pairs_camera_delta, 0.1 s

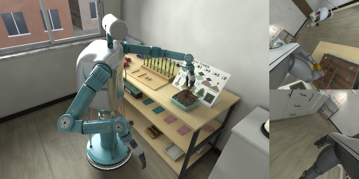R 7 374 900, -3 82 57, 72 41 -55, 96, tips 15 -12 123, 21 106 124, 4 106 125. L 421 -18 1300, -2 82 57, -21 -56 80, 10, tips 20 -29 124, 15 -63 125, 7 -45 62. Base. Camera 879, 2 -82 -57

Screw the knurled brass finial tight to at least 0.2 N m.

R: position x=+0 y=+0 z=+0 thumb thumb_x=+0 thumb_y=+0 thumb_z=+0 index index_x=+0 index_y=+0 index_z=+0 | L: position x=-2 y=+0 z=+0 rotation rx=+0.6 ry=-6.7 rz=-4.3 grip=+1 thumb thumb_x=+0 thumb_y=+1 thumb_z=+0 index index_x=+0 index_y=-1 index_z=+0 middle middle_x=+0 middle_y=+0 middle_z=+0
